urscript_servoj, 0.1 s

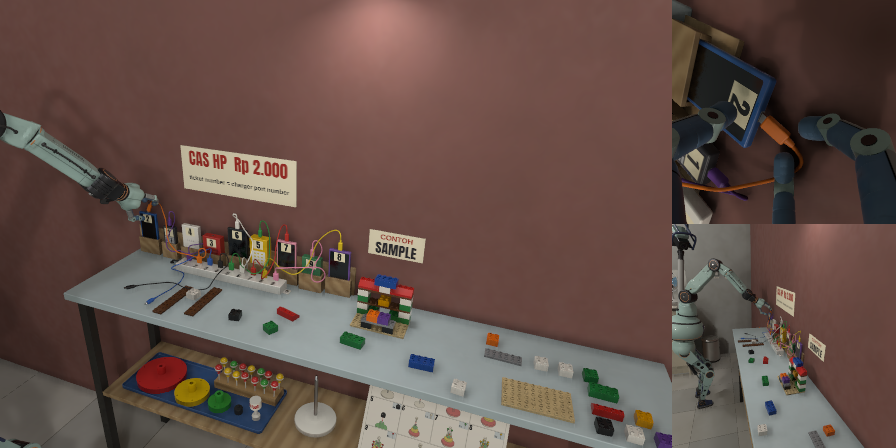R joints 34 32 98 110 27 -114, 622 -315 191, 82 -9 -57, 54 -24 81, 47, tips 0 -51 147, 20 11 146, -19 11 146. Torso joints 282. Base. Camera -873 -1182 829, 91 12 -39, 14 -99 4
servoj([0.5950, 0.5626, 1.7047, 1.9136, 0.4628, -1.9908])
rq_move(170)
set_thumb([0.000, -0.051, 0.147])
set_index([0.020, 0.011, 0.146])
set_middle([-0.019, 0.011, 0.146])
set_torso([0.282])
set_base([0.000, 0.000, 0.0000])

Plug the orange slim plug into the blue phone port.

servoj([0.5936, 0.5641, 1.6959, 1.9030, 0.4604, -1.9763])
rq_move(149)
set_thumb([0.000, -0.050, 0.147])
set_index([0.026, 0.017, 0.149])
set_middle([-0.025, 0.017, 0.149])
set_base([0.000, 0.000, -0.0001])
